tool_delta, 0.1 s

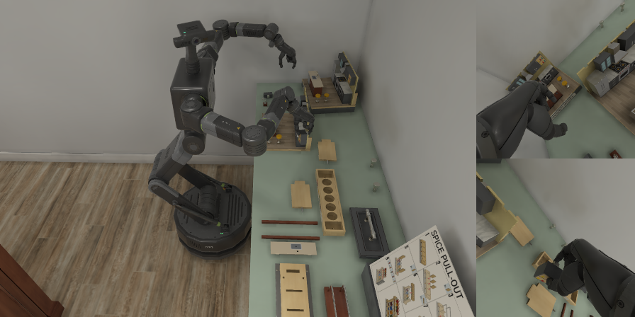R 274 1084 1290, 0 97 -23, 100 2 8, 20, tips 14 22 124, 15 69 125, 7 45 62, -10 42 56, -22 42 51. L 250 1051 1852, 0 100 0, -98 0 22, 34, tips 15 -13 124, 14 -80 125, 6 -43 74, -10 -40 66, -21 -39 60. Base. Camera 2124, -2 69 72, 100 3 0

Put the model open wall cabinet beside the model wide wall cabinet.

R563515477501496506485t502517496i502484496m500500500r499500500l500500500 L500500501500500500499t500499500i500501500m500499499r500500500l500500500 B500500500
